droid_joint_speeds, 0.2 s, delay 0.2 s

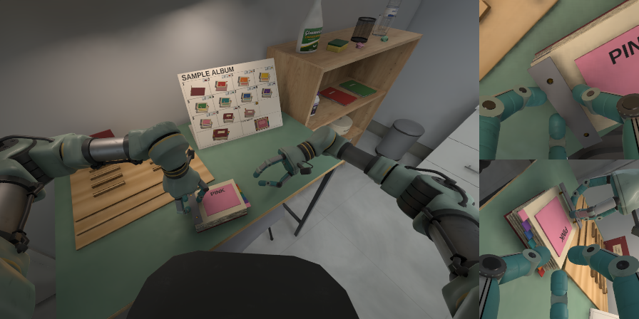R joints 63 33 -74 73 -66 89 119, 476 -37 91, -40 86 -33, 68 52 52, 21, tips 0 -18 146, 16 10 147, -16 9 147. L joints 77 43 -84 126 -136 112 -18, 394 168 60, 1 -3 -100, 44 -90 3, 28, tips 0 24 147, 18 -13 145, -17 -12 146. Torso joints 405. Base. Camera 107 5 560, 68 4 -73, 5 -100 0

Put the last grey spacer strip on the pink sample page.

[0.00, 0.00, 0.00, 0.00, 0.00, 0.00, 0.00, 0.85, 0.000, 0.000, 0.000, 0.000, 0.000, 0.000, 0.000, 0.000, 0.000, -0.08, 0.08, 0.07, 0.05, -0.01, -0.12, 0.02, 0.91, 0.000, 0.000, 0.000, 0.000, 0.000, 0.000, 0.000, 0.000, 0.000, 0.000, 0.000, 0.000, 0.00]
